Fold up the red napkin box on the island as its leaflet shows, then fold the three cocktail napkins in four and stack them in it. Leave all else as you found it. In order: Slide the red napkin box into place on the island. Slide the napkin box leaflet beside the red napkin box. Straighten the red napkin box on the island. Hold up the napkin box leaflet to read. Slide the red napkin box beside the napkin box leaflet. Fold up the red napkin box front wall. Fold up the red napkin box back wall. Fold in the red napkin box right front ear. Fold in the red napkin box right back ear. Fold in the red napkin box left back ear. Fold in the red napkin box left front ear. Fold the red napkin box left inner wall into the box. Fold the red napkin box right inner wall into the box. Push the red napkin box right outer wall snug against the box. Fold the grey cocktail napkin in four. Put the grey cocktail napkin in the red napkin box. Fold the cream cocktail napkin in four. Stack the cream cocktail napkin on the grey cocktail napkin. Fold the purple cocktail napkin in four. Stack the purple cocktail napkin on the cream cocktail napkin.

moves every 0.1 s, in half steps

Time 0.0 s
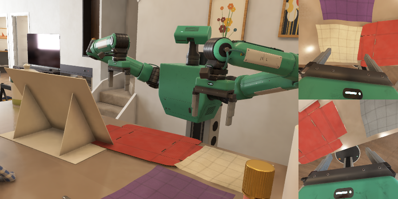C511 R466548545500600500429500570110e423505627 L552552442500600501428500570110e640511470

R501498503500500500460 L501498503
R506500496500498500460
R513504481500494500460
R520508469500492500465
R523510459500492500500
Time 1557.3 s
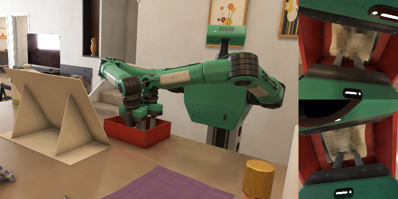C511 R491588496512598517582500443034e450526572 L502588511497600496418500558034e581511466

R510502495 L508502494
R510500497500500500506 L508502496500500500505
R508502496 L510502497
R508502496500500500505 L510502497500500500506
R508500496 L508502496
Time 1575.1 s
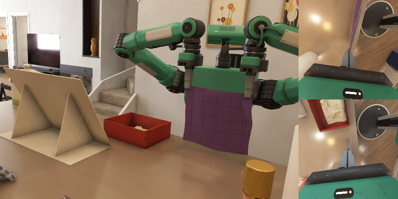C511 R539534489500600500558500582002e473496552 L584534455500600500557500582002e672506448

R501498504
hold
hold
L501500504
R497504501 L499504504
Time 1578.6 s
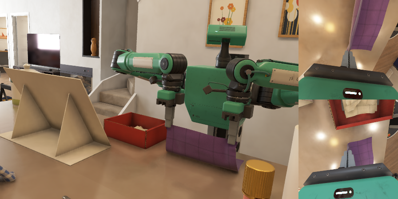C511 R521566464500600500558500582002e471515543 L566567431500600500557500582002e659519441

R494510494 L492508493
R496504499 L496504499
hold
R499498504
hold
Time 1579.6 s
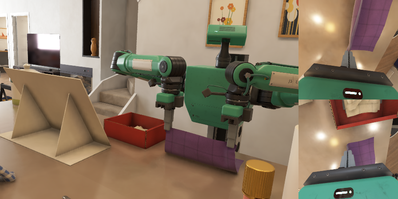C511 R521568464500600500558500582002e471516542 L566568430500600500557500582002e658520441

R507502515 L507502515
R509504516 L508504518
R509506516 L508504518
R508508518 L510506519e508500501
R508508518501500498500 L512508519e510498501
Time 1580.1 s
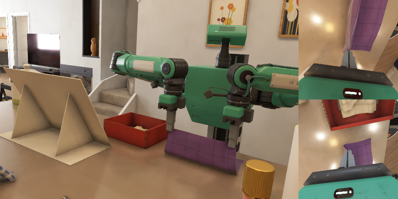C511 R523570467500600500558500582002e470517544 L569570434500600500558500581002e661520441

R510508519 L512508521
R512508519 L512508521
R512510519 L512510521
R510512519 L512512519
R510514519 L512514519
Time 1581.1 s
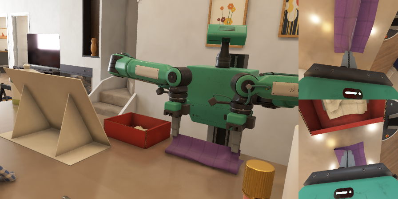C511 R529578476500600500558500582002e467519545 L575578443500600500558500581002e668523442

R508516518 L510518519
R509516516 L508518518
R509518516 L509516516
R509518516 L509514516
R508516513 L509514516
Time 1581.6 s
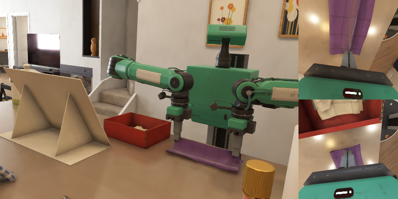C511 R531583480501600500558500582002e466522546 L578583447500600500558500582002e670526442

R508514513 L509516516
R508514513 L508516513
R506514513 L507514511e502502501
R503516510 L503514510e500500500
R502514507 L502512507
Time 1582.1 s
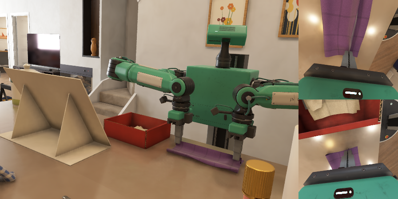C511 R533587482501600500558500582002e466524546 L579587450500600500558500581002e672527442

R499512502 L499512502
R498512499 L498512499
hold
R499502502 L499500502
hold
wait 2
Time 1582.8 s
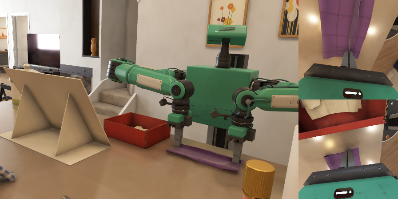C511 R533589482501600500558500582002e466525545 L579590449500600500558500581002e671528442

L499500502
R499502504 L499502502
L499502504
R499502502 L501502504
R501502503 L501504503
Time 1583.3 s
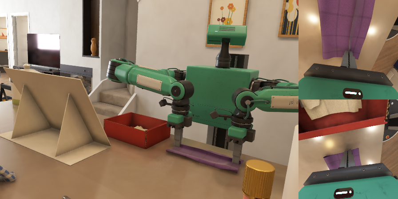C511 R533590482501600500558500582002e466526545 L579590449500600500558500581002e671528442

R501504503
R499504502 L499504502
R499504502502500501510 L499504502501500498510
R501504504502500501507 L501502504501500498507
R502504507500500500508 L502502505500500500506
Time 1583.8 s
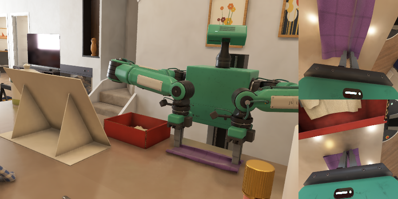C511 R533590482500600500558499582010e466526545 L579590450500600500558500581008e671528442

R504500508 L504502508
R504498508500500500505 L506502508500500500506
R504498508 L506502508
R504500508500500500505 L504502508500500500505
R504502508 L504502508
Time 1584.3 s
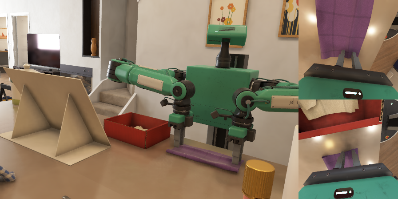C511 R534590483500600500558500582023e466525545 L580590451500600500558500582023e672529442

R504502508500500500505 L504502508500500500505
R504502508 L506502508
R504502508500500500503 L506502508500500500504
R504502508 L504502508
R502502507 L502502507
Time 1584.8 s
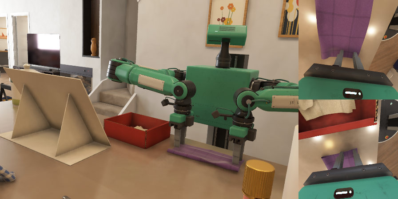C511 R535590484500600500558500582030e466525545 L581590452500600500558500582031e673529442

hold
hold
R501492504 L501492504
R501482504500498500503 L501482504
R499470502 L501470503500498500500
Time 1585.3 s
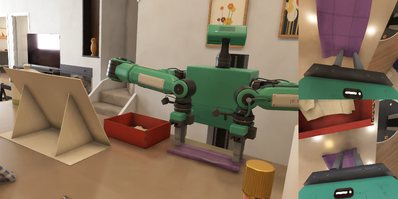C511 R535588485500600500557500582033e466525546 L581588452500600500558500582031e673528442

R499464502500502500511 L501464503500496500513
R498472495502516501500 L501474504500484500500
R496484488504530501500 L500488506500470500500
R497492484506534502500 L500494506500464500500
R496492482506536500500 L502492507499462502500e499492502
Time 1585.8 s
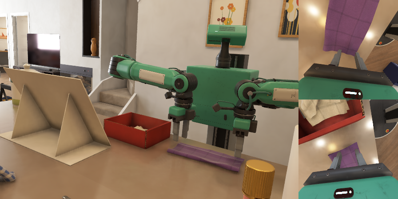C511 R534583481499600504573498568044e468521544 L581584453500600500538500592044e674526443

R499490480504536499500 L504492508499462502500e503488503
R499488478504536501500 L503492510499462502500
R502490475506536502500 L501492509500462500500
R504490472506536502500 L501490509500462500500
R506490470504536501500 L501490509499462502500
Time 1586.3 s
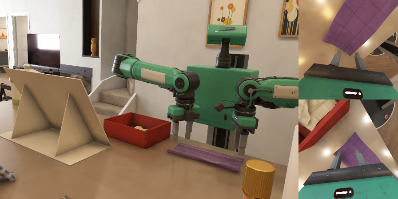C511 R535580474501600509592496540044e473520540 L582582455499600500504501600044e674524443

R508490471504536501500 L502492511499462502500
R511490470504536501500 L502492511499462502500
R513492469504536499500 L500492511500464500500
R514494467506536500500 L500494513502462501500
R516494467506536502500 L497496514499462502500e496490501
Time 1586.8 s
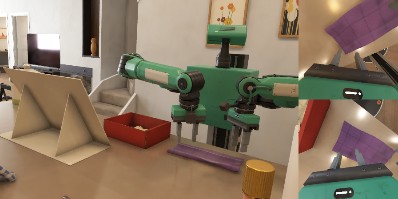C511 R538579465504599514600495507044e480519533 L582580457498600499468500595044e675523444

R518494466504536501500 L498496512499462502500
R520494467504536501500 L496496511499462502500
R522498469504536499500 L494502511500462500500
R524498468504536501500 L494504506500462500500
R526498469504536501500 L493504502499462502500
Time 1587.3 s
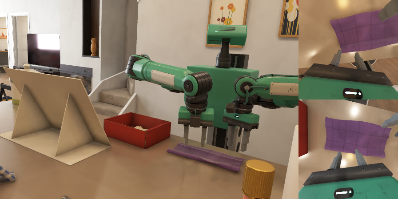C511 R544578455507598516596497473044e490519526 L581581459498600498437500578044e673522444

R527498471506536502500 L494504500499462502500
R528498474506536500500 L494504500499462502500
R528500474504534499500 L494504498499466502500e494494500
R528502476502530501500e542500477 L496502499500478500500
R531502479502522501500e541502481 L496500499
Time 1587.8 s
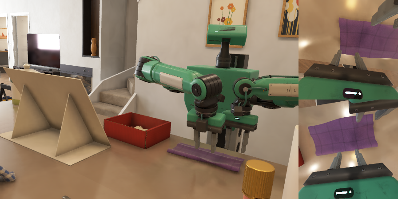C511 R552578447512598518584500445044e500520520 L580582458498600497418500558044e672521443

R531502479500512500500 L497500501500498500500
R529504483500504500500
R531504485
R529504489
R528504493
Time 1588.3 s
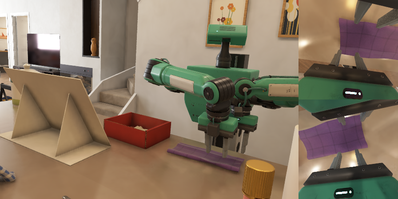C511 R560580443512598518582500443044e510522516 L580582457498600497418500557044e672521443

R527506495
R527506497
R524506498
R521504501
R516502502
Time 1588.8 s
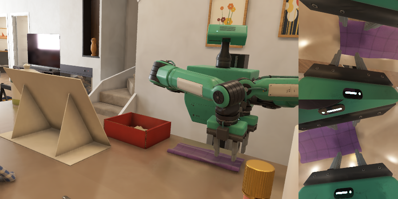C511 R567582441512598518582500443044e515523514 L580582457498600497418500557044e672521443

R509500503
R503500503
hold
hold
R501502504 L501504504
R503506503 L502508505
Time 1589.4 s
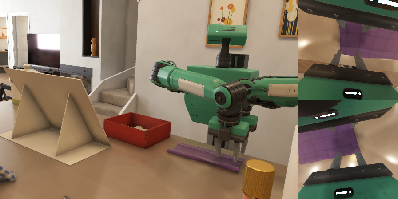C511 R568582441512598518582500443044e516524513 L580583458498600497418500557044e672521443

R503512503 L502512507
R505516504 L500516506
R502518505 L500518506
R501518503 L501518504
R501514503 L501514504
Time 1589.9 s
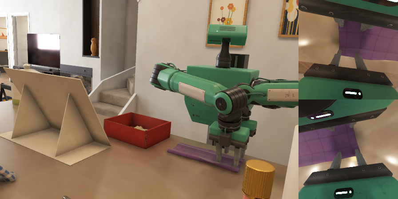C511 R568587441512598518582500443044e516526513 L580588458498600497418500557044e672523443

R501510504 L501510504
R499504504
L499500502
hold
hold
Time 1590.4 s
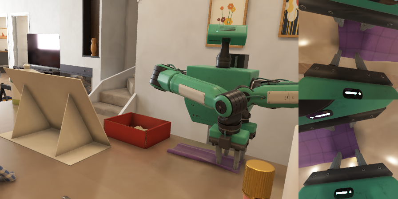C511 R569589441512598518582500443044e516527513 L580589458498600497418500557044e671524443

hold
R501502504 L499502504
R501506504 L499506504
R501508504 L499506502
R501506504 L499506502
R501508504498500499503 L499508502
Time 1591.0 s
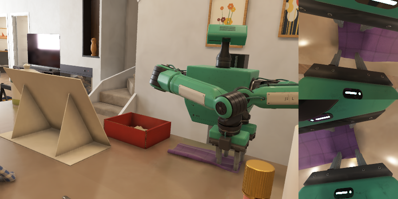C511 R569590442512598518582500443044e516527513 L580590459498600497418500557045e671524442

R501508504500500500503
R501506504500500500503
R501506504500500500497 L499508502500500500497
R499508504 L499506504
R498508506502500501493 L496506505500500500495
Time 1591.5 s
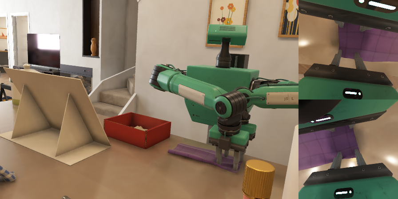C511 R569590442512598517582500443042e516527513 L580590459498600496418500557042e671525442

R495506507 L496506505
R495506507501500498496 L496506505500500500496
R495506507 L494508506
R495506507502500501496 L494506506500500500496
R495508507 L495506507
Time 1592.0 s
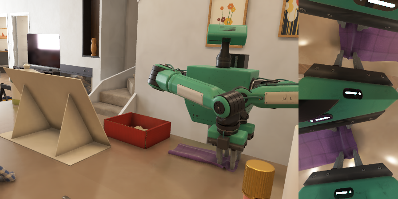C511 R568590443513598517582499443030e514527513 L579590459498600496418500557030e670524442

R495508507502500501495 L496506505500500500496
R493506508 L496506505
R494506506500500500496 L496508505500500500496
R494508506 L495506507
R495506507500500500496 L495506507500500500496
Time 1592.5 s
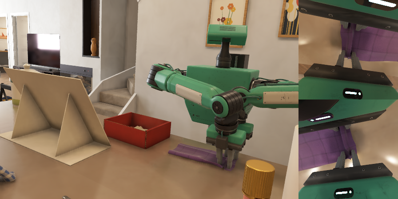C511 R567590443513598517582499443021e513527514 L578590460498600496418500557022e669524442

R494506506 L494508506
R494508506502500501496 L496508505502502501495
R495508507 L496506505
R495506507502500501495 L496506505500500500496
R493508508 L494508506
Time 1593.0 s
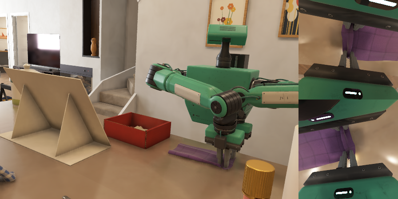C511 R566590444513598517582499443010e512527514 L577590460497600496418500558011e668524441

R493508508500500500497 L493506508500500500497
R494506506
R495506507 L496506505500500500495
R495508507 L496508505
R495506507 L496506505
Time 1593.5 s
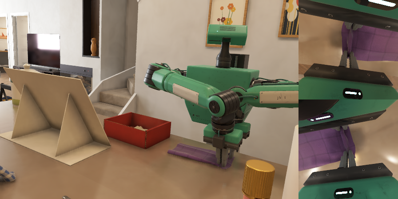C511 R565590445513598517582499443005e510527515 L576590461498600496418501558009e666524441

L496506505
R496508505
L499508504
hold
L499506504
hold
hold
R499506504 L499508504
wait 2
L499506504502500501500
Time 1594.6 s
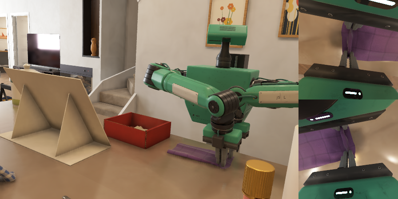C511 R565590445513598517582499443005e510527515 L576590462498600496418501558009e666524441

L499504504
L501504503500500500510
L504504499500500500506
L505502498500500500503
L505504498
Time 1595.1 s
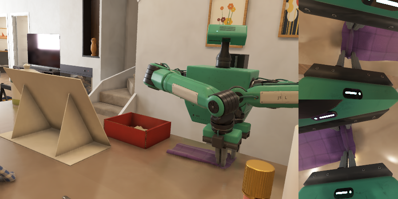C511 R565590445513598517582499443005e510527515 L576590461497600496418500558021e667524441

L505504498500500500506
L507504498
L507504498500500500507
L507502498
L507502498500500500506
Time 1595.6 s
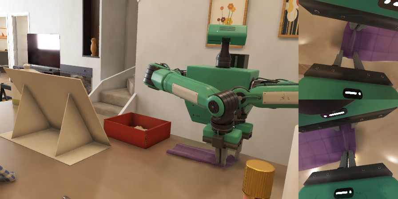C511 R565590445513598517582499443005e510527515 L578590460497600496418500558039e669525442

L507504498
L505502498500500500506
L506502496
L505502498
hold
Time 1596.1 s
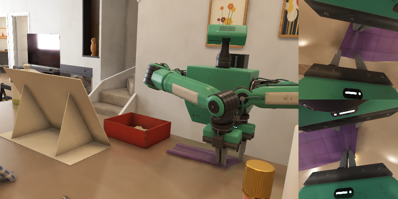C511 R565590445513598517582499443005e510527515 L579590459497600496418500558045e671525442

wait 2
L501496503
L502494501
L499492502
L497490503
hold
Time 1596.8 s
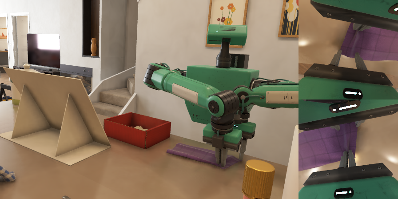C511 R565590445513598517582499443005e510527515 L579589459497600496418500558045e671525442

L499496504
hold
L499498502
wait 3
L497500501
hold
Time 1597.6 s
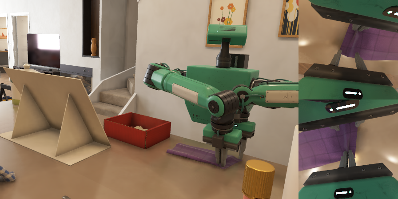C511 R565590445513598517582499443005e510527515 L579589459497600496418500558045e670524442

hold
hold
L496500505
L494502506
hold
L497500503
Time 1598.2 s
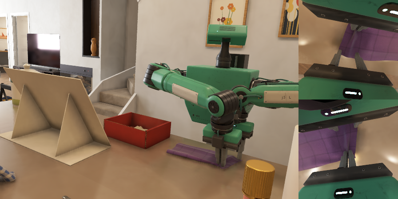C511 R565590445513598517582499443005e510527515 L578589460497600496418500558045e669525442

hold
L499498502
hold
L499502502
R499508504 L499506502
L499508502
L499506502
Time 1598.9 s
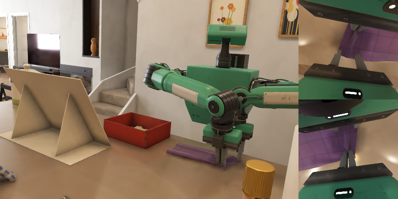C511 R565590445513598517582499443005e510527515 L578590460497600496418500558045e669525442

L499506502
L499508502
hold
L499506502501500498496
L497506503
L497506503500500500490
R499506504 L497506503
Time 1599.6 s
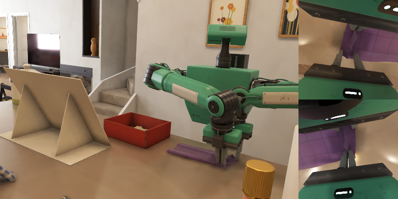C511 R565590445513598517582499443005e510527515 L578590460498600496418500558035e668525441

L496506505500500500497
L494506504
R499508504 L494506506500500500496
L494506506
L494506504500500500496
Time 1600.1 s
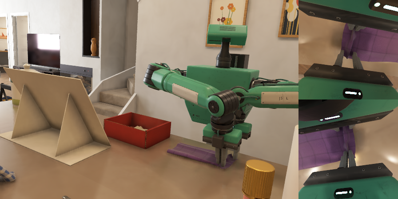C511 R565590445513598517582499443005e510527515 L577590460498600496418500558029e667525441

L494506504
R499506504501500503505 L496506505500500500496
L495506507
L496506505500500500496
L494506504
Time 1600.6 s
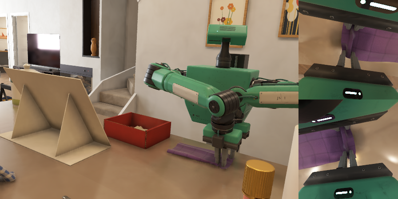C511 R564590445512598517582500443009e510526515 L576590461498600496418500558018e666525441

L494506504500500500495
L494506506
L495508507502500501496
R499508504 L496508505
R501508503500500500495 L496506505500500500495
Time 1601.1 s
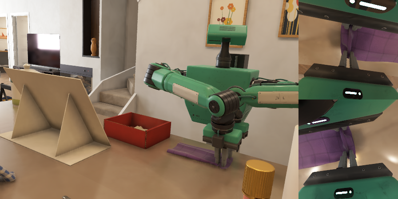C511 R564590445512598517582500443009e510526515 L575590462497600496418500557010e665525441

L494506506500500500495
R499508504 L491506507
hold
L499508504
R499506504502500501490
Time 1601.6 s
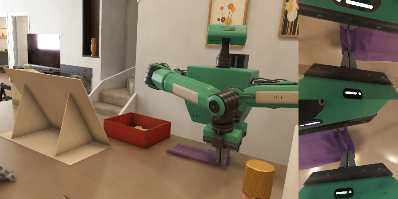C511 R565590445512598517582500443003e510526515 L574590462497600496418500557004e664525440

hold
R499508504 L499506504
R499508504500500500500
hold
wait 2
R499500504 L499500502
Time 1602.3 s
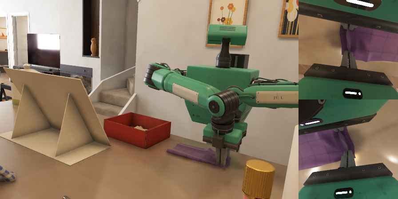C511 R565590445513598517582500443003e510526515 L574590462497600496418500557004e664525440

R497492503502502501500 L501494504
R499482504 L501484504
R499472504 L501476504
R499466504 L499470504
R496466505 L497470503
